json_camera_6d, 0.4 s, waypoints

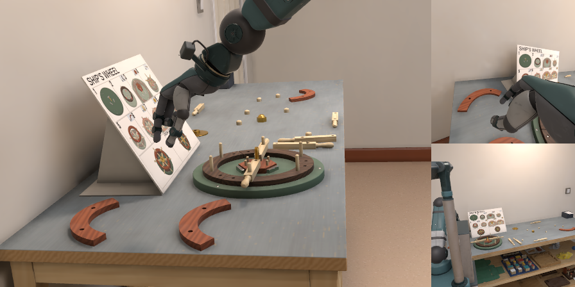R -92 -11 1045, -30 95 0, -55 -17 82, 18, tips 15 24 124, 15 70 125, 7 44 74. Base. Camera 417, -7 -97 -25
{"arm": {"position": [-0.092, -0.011, 1.045], "rotation": [-0.779, -0.244, -0.577, -0.550, -0.175, 0.816], "gripper": 0.018, "thumb": [0.015, 0.024, 0.124], "index": [0.015, 0.070, 0.125], "middle": [0.007, 0.044, 0.074]}, "base": [0.000, 0.000, 0.000]}

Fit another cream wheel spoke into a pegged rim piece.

{"arm": {"position": [-0.092, -0.012, 1.046], "rotation": [-0.780, -0.244, -0.577, -0.549, -0.175, 0.817], "gripper": 0.018, "thumb": [0.015, 0.024, 0.124], "index": [0.015, 0.070, 0.125], "middle": [0.007, 0.044, 0.074]}, "base": [0.000, 0.000, -0.179]}
